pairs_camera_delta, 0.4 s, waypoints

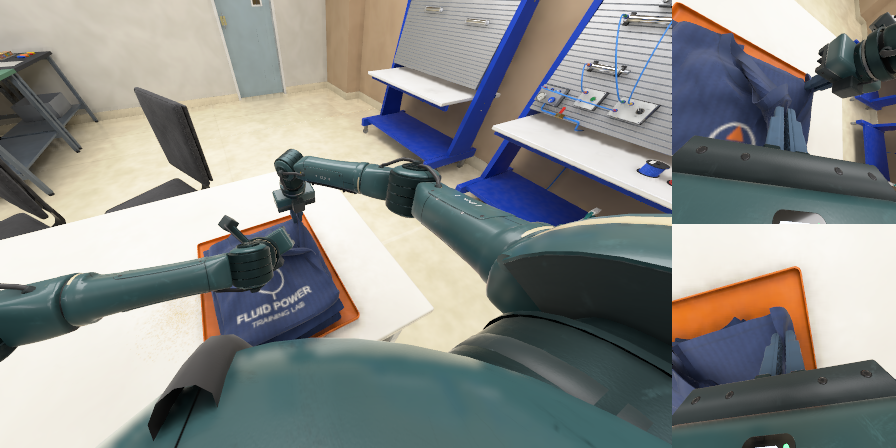R -124 -19 716, -6 61 79, 90 -30 30, 7. L -157 45 562, -11 -10 99, 84 -53 4, 4. Base. Camera 580, 0 -69 -72

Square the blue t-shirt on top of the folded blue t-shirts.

R: position x=+1 y=-4 z=-4 rotation rx=+0.1 ry=+0.0 rz=+0.0 grip=+1 | L: grip=-3
